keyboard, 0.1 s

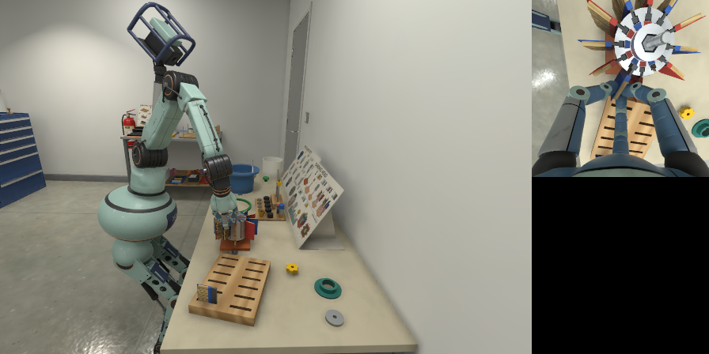R -124 485 852, 7 96 27, 92 5 -39, 3, tips 0 -12 146, 5 6 144, -7 6 144. Base. Camera 612, 2 33 95, 100 -5 0

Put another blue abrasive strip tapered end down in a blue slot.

> f5 x3 thumb 0 -5 2 index 5 4 3 middle -4 3 2
